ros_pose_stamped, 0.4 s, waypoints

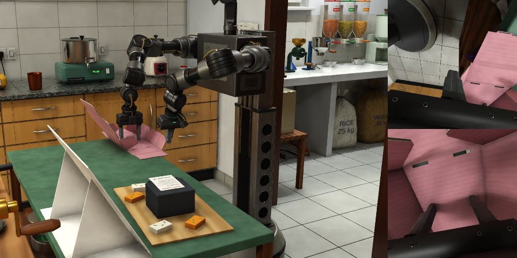R 570 -13 15, 0 0 -100, -100 1 0, 70. L 462 163 40, -2 -34 -94, 100 -7 1, 0. Base. Camera 1336 1937 618, -47 -84 -26, -87 49 0
right_pose: {position: {x: 0.5699, y: -0.0133, z: 0.0148}, orientation: {x: -0.705, y: 0.710, z: 0.001, w: 0.002}}
right_gripper: {position: 0.0702}
left_pose: {position: {x: 0.4622, y: 0.1626, z: 0.0404}, orientation: {x: 0.721, y: 0.671, z: -0.125, w: 0.121}}
left_gripper: {position: 0.0000}
base: {forward: 0.0000, left: 0.0000, turn_left: 0.000}

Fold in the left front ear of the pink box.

right_pose: {position: {x: 0.5695, y: -0.0140, z: 0.0068}, orientation: {x: -0.705, y: 0.710, z: 0.001, w: 0.000}}
right_gripper: {position: 0.0705}
left_pose: {position: {x: 0.5061, y: 0.1586, z: 0.0447}, orientation: {x: 0.700, y: 0.693, z: -0.122, w: 0.124}}
left_gripper: {position: 0.0005}
base: {forward: 0.0001, left: 0.0000, turn_left: 0.000}
